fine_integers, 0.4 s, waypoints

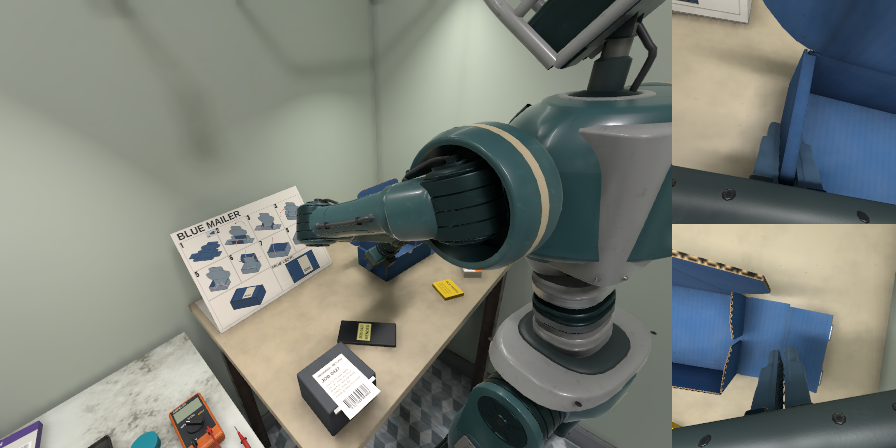R 541 -208 122, 20 6 -98, 50 -86 5, 4. L 501 73 23, 56 8 -82, 15 -99 0, 10. Base. Camera -188 521 615, 80 -39 -46, -48 -87 -10
54090,-20783,12227,-30046,-8208,-3341,418,50136,7268,2326,-29523,-2260,-9192,969,0,0,0

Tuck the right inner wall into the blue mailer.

55383,-27731,10873,-31323,-2611,-4275,709,50212,7332,741,-29345,-2277,-9507,790,5,3,0
